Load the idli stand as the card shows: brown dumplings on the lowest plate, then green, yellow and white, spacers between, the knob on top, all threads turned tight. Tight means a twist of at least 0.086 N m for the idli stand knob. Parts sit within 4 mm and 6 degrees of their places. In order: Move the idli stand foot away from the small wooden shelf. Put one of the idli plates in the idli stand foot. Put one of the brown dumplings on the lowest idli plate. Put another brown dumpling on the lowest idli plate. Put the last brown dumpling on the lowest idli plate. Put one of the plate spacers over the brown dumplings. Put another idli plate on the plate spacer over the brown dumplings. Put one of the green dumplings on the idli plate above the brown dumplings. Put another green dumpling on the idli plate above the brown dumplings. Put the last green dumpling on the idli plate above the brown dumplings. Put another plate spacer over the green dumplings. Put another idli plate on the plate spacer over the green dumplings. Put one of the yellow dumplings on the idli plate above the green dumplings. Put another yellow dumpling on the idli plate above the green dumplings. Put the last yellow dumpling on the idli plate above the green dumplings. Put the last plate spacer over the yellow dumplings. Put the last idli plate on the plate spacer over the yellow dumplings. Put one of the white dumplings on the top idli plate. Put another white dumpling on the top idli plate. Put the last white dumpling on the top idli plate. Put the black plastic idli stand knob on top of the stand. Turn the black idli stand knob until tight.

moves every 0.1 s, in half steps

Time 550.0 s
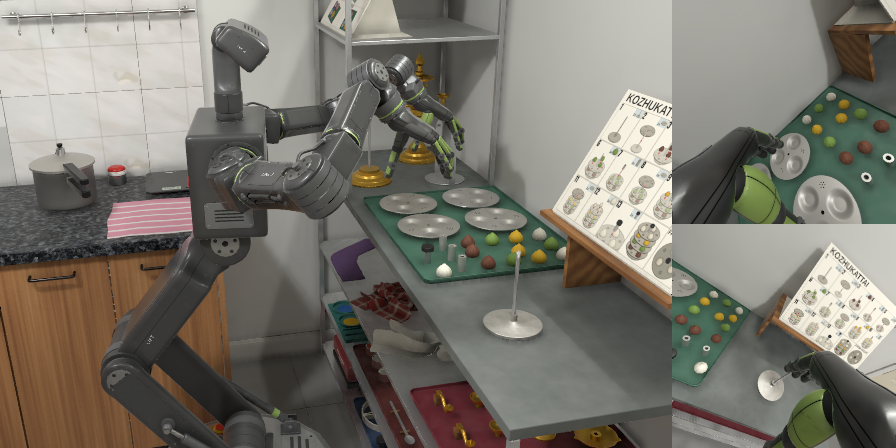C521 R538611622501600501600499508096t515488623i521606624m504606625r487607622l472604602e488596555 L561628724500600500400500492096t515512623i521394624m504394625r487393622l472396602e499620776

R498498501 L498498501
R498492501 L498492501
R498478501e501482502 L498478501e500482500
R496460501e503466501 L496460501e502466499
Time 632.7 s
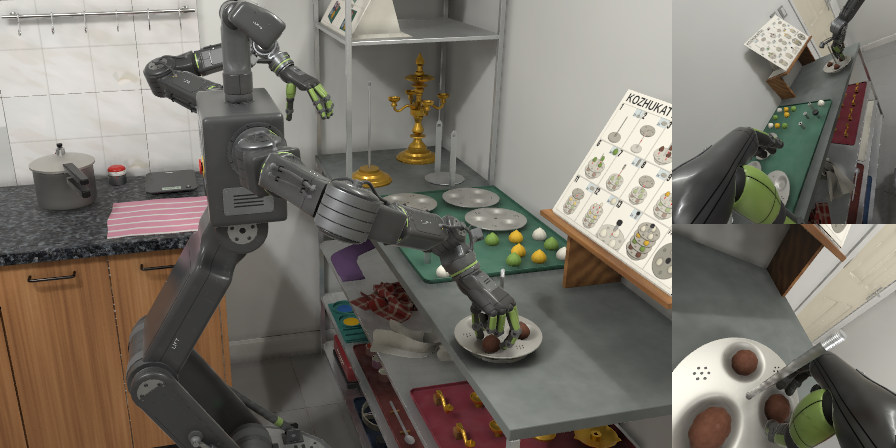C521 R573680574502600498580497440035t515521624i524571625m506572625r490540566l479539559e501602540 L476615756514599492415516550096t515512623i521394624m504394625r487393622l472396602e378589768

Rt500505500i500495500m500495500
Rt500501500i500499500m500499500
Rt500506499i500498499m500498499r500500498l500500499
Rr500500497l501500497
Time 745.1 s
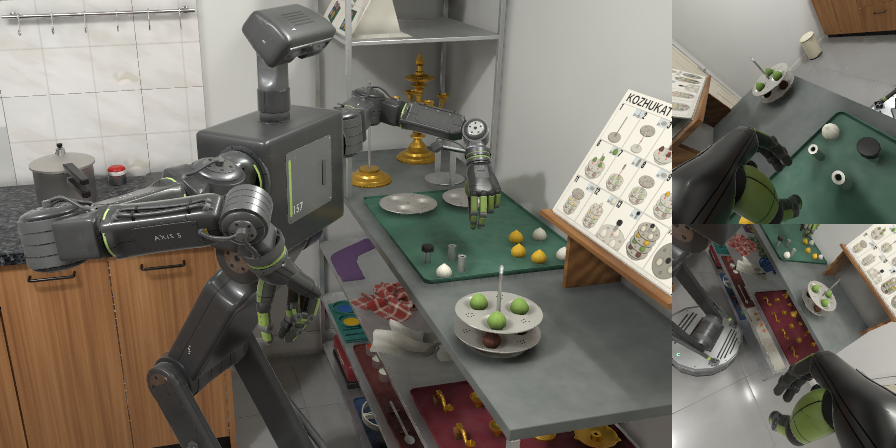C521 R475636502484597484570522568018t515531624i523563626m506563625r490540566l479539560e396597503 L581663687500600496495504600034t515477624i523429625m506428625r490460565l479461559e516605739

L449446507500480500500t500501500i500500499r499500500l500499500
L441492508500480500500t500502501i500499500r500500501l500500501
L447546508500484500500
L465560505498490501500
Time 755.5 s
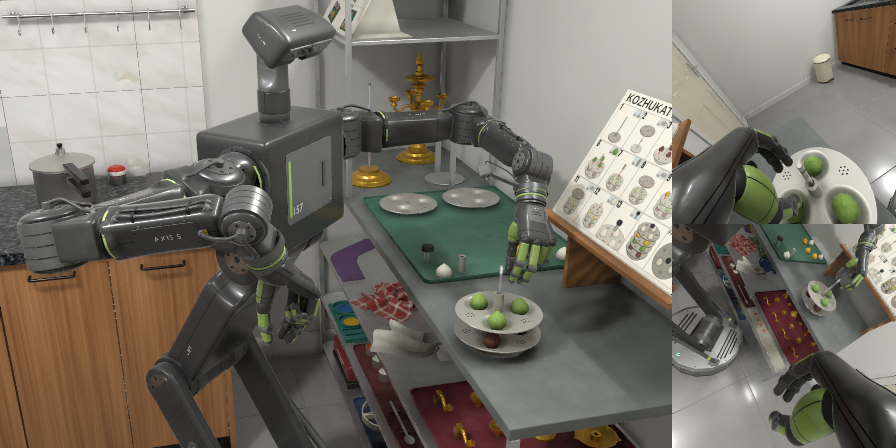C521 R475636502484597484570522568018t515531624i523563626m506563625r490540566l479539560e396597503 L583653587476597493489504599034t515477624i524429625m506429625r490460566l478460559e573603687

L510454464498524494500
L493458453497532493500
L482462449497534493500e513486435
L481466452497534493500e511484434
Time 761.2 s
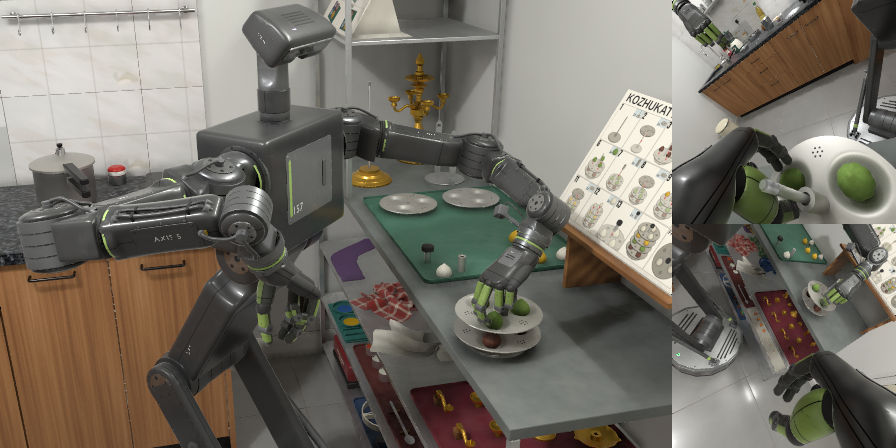C521 R475636502484597484570522568018t515531624i523563626m506563625r490540566l479539560e396597503 L573670576497600498582503558040t515481624i524426625m506426625r490459562l478459556e577615660

Lr500500502l500500502
Lt500500501
Lr500500502
Lt501500501r500500502l500501501
Lt501500500
L499496503r500501501
L499486503l501501501
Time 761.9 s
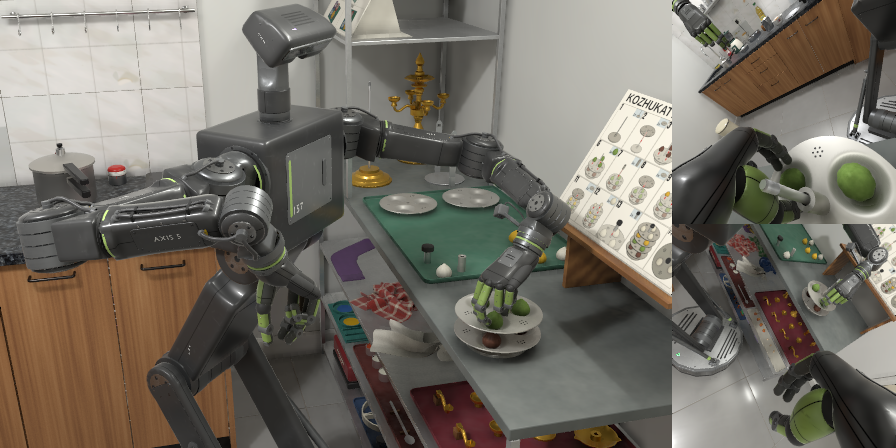C521 R475636502484597484570522568018t515531624i523563626m506563625r490540566l479539560e396597503 L572670576497600498582503558041t515482625i524426625m506426625r490460566l478460559e577615660

L499472503
L499456503
L499446503
L499452503t500499500
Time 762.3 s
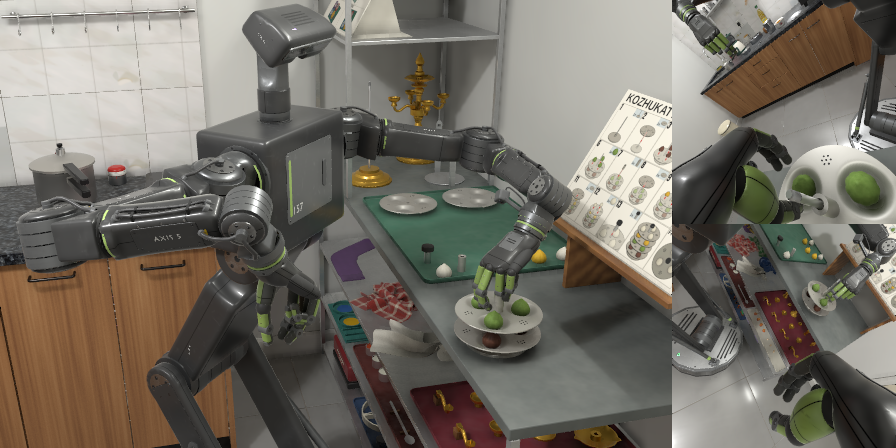C521 R475636502484597484570522568018t515531624i523563626m506563625r490540566l479539560e396597503 L572661576498600498582503558041t515482625i524426625m506426625r490460566l479461559e577612661

L500466504
L500482504
hold
hold
hold
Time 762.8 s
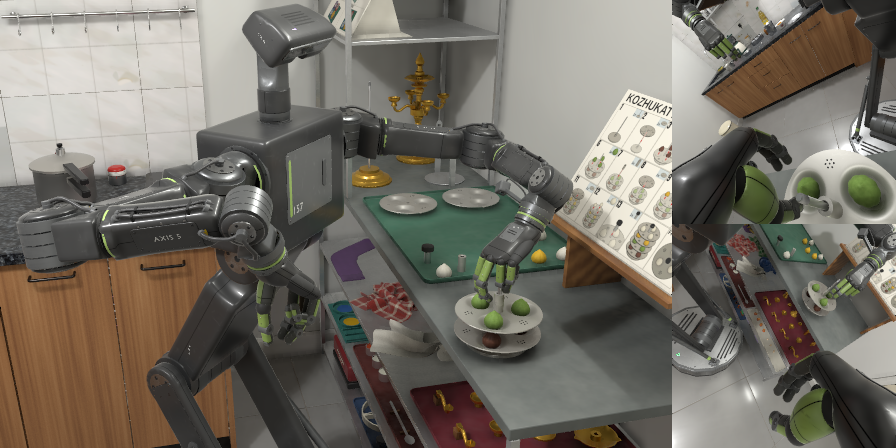C521 R475636502484597484570522568018t515531624i523563626m506563625r490540566l479539560e396597503 L572658576497600498582503558040t515481625i524426625m506426625r490460566l479461559e577610661

B500498498
B498492491
L498498501 B496483480
B494475469
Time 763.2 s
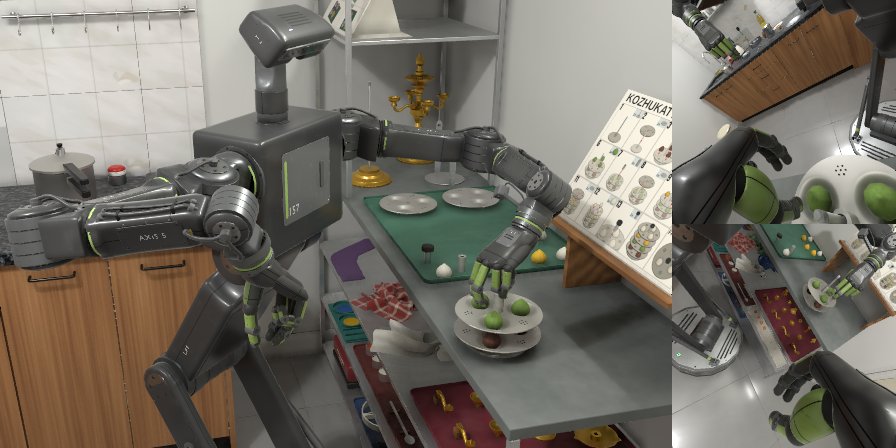C521 R470636500483597484572523566018t515531624i523563626m506563625r490540566l479539560e390597502 L570658571497600498583504555040t515481625i524426625m506426625r490460566l479461559e576610655

B491467460
B489459452
B487453444
B486448438
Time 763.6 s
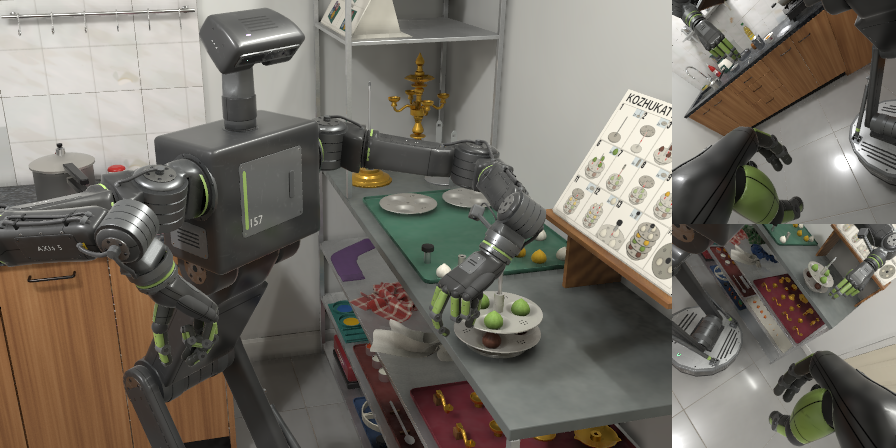C521 R435636486481597488582522553018t515531624i523563626m506563625r490540566l479539560e362597502 L545658540497600498591503541040t515481625i524426625m506426625r490460566l479461559e567610627

B484445434
B484443432
B483442430
B483442430
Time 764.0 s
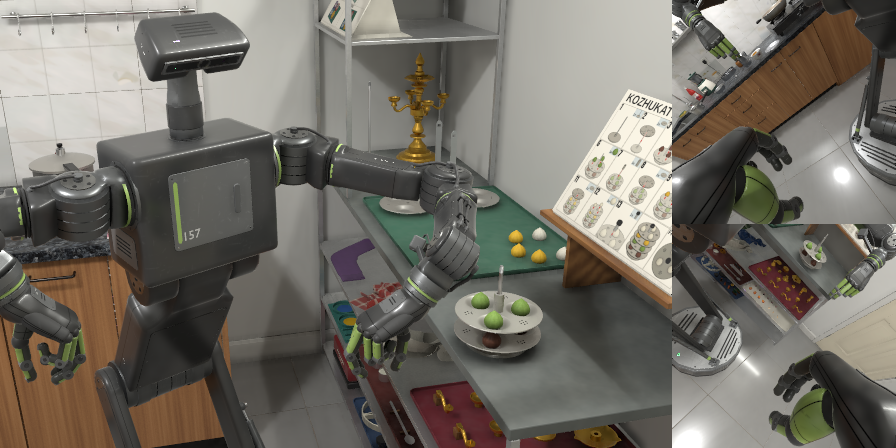C521 R389637477479597492591522536018t515531624i523563626m506563625r490540566l479539560e322597508 L508658508497600499598503522040t515481625i524426625m506426625r490460566l479461559e548610589

B483443431
B485446436
B486451441
B488457448
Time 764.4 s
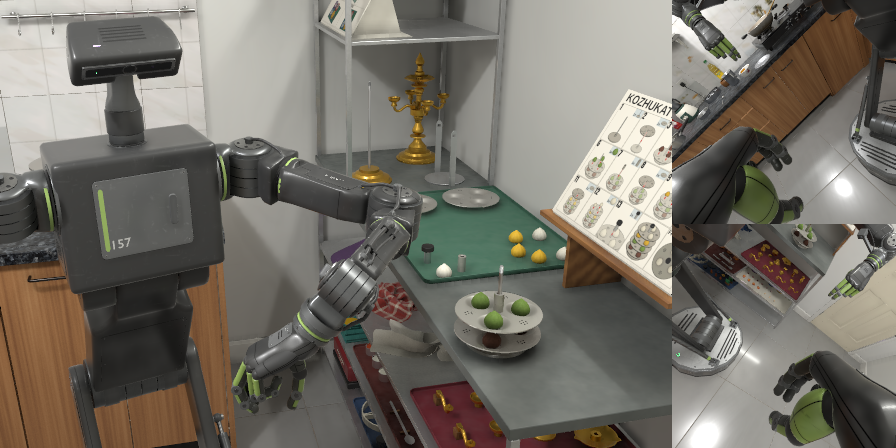C521 R346637478478598496596522518018t515531624i523563626m506563625r490540566l479539560e285597521 L468657486497600500600503503040t515481625i524426625m506426625r490460566l479461559e523610557

B490463455
B493470465
B495479474
B497487485
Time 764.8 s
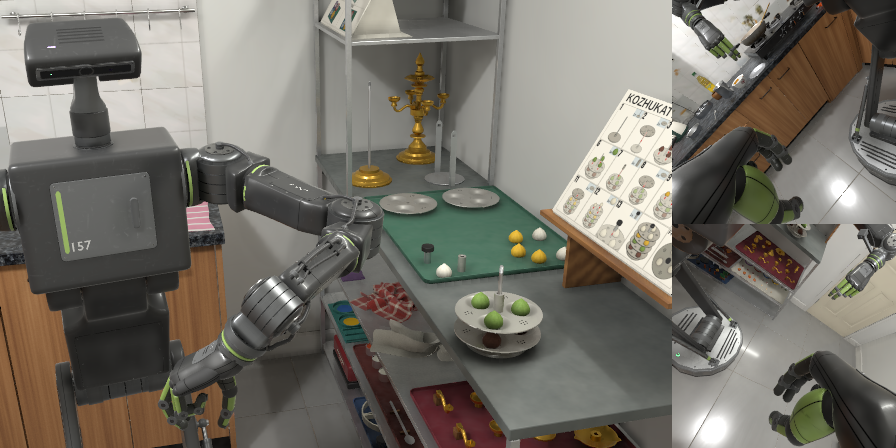C521 R324637481478598498597522509018t515531624i523563626m506563625r490540566l479539560e265597531 L447657477497600500600503493040t515481625i524426625m506426625r490460566l479461559e505610541

hold
hold
hold
hold
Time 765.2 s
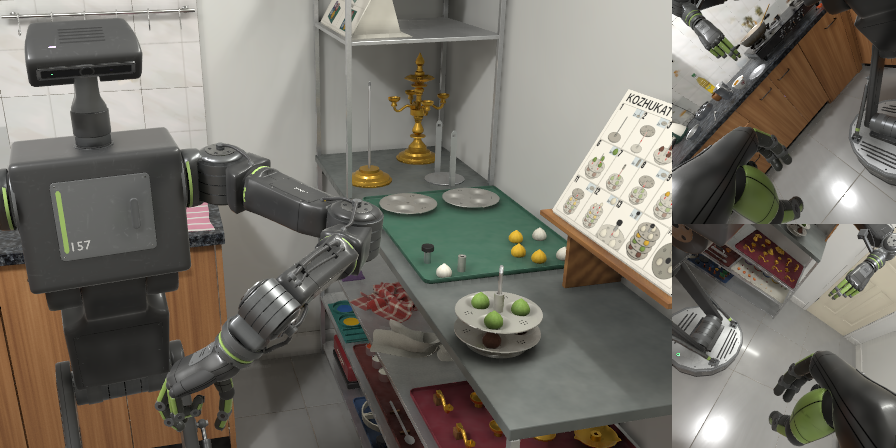C521 R325636482478597498597523508018t515531624i523563626m506563625r490540566l479539560e263597532 L447658477496600500600504493040t515481625i524426625m506426625r490460566l479461559e504610540

hold
hold
hold
hold
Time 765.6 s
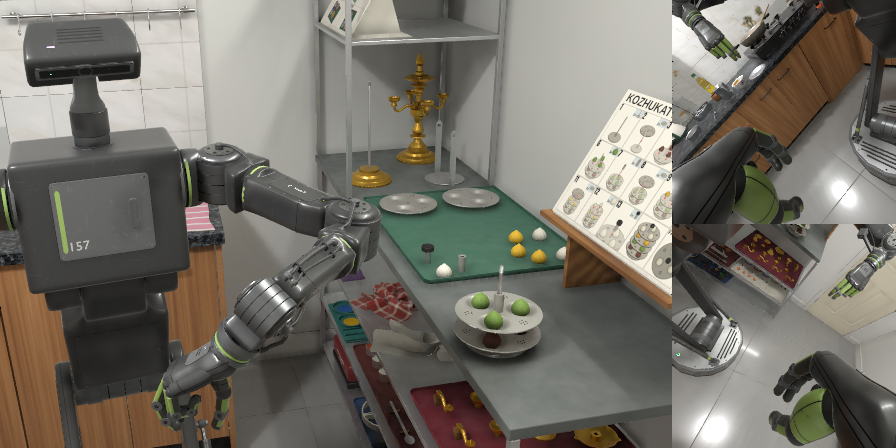C521 R323637482478598498597522508018t515531624i523563626m506563625r490540566l479539560e263597533 L446658477497600500600503493040t515481625i524426625m506426625r490460566l479461559e504610539

hold
hold
L506498504
R499498503 L516500507499496498500
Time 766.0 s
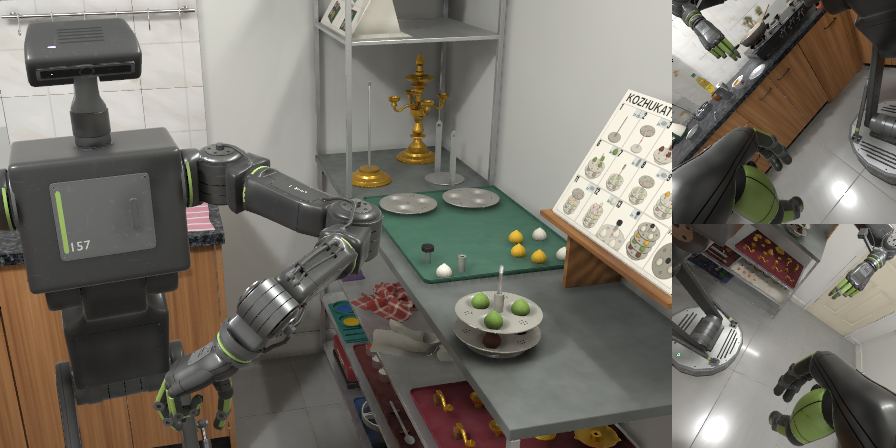C521 R324636482478597498597522508018t515531624i523563626m506563625r490540566l479539560e263597532 L447658477497600500600503493040t515481625i524426625m506426625r490460566l479461559e504610540

L532500511499494498500
L549502515499492496500
L564502520500488496500e528492539
L575504527500486494500e533484547
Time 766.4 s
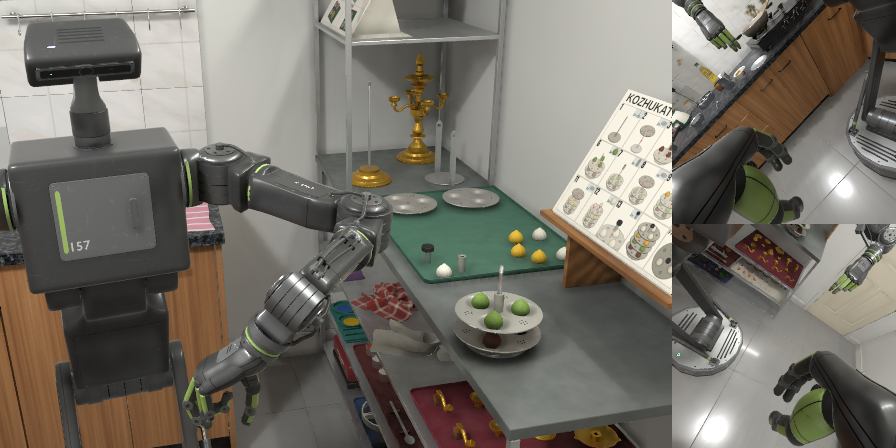C521 R324636482478597498597522508018t515531624i523563626m506563625r490540566l479539560e263597532 L458658480500600500600500501040t515481625i524426625m506426625r490460566l479461559e508610546

Re501500497 L584504534500484494500e535486557
L592504544500480494500e536490565
L599502552499478492500e537486578
L606506562501478491500e535490590
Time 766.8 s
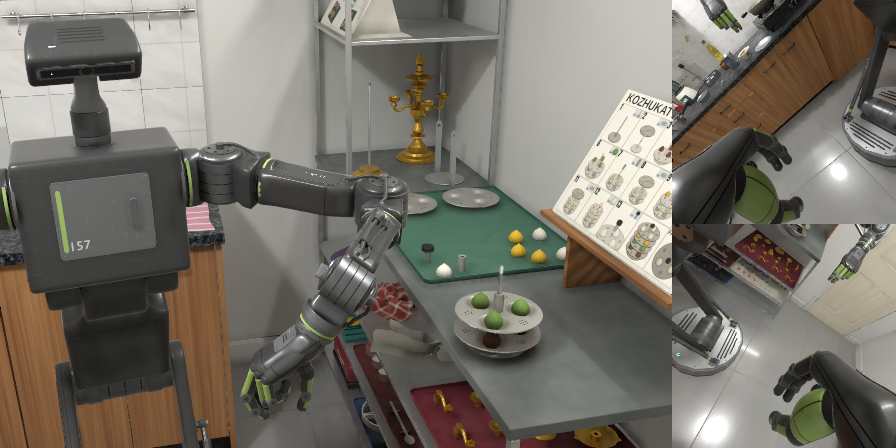C521 R324636482478597498597522508018t515531624i523563626m506563625r490540566l479539560e263597532 L479660490506600500599494516040t515481625i524426625m506426625r490460566l479461559e516607561

L605504571502476493500e530486594
L604504580502474493500e524486602
L597504589502474493500e518486607
L591504598502472493500e509490612
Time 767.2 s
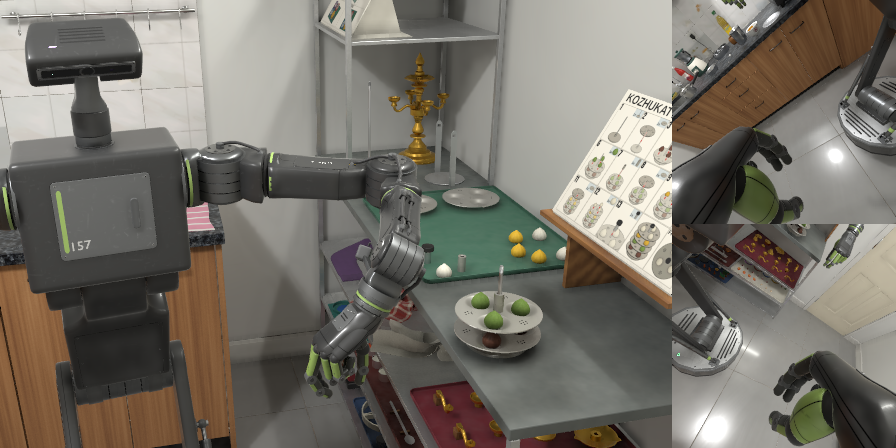C521 R324636482478597498597522508018t515531624i523563626m506563625r490540566l479539560e263597532 L498661505510599501594490532040t515481625i524426625m506426625r490460566l479461559e522604583

L583504603500472496500e501492613
L573506607500472496500
L561506607501474497500
L549506605501474497500
